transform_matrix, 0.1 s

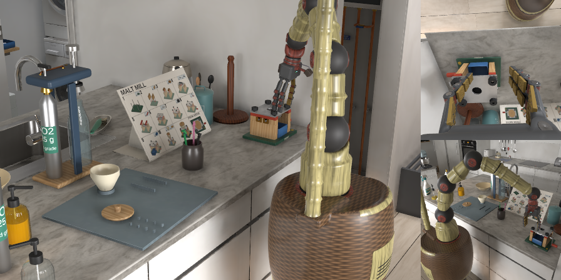R 457 -455 173, 16 0 -99, -3 100 0, 87. Base. Camera -794 1714 990, 56 -75 -36, -80 -60 0
matrix: -0.986 -0.032 0.163 0.457 -0.031 1.000 0.005 -0.455 -0.163 -0.001 -0.987 0.173; gripper: 0.087
base: 0.000 0.000 0.000

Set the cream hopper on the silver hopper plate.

matrix: -0.988 -0.032 0.151 0.469 -0.031 0.999 0.007 -0.422 -0.151 0.003 -0.989 0.217; gripper: 0.116
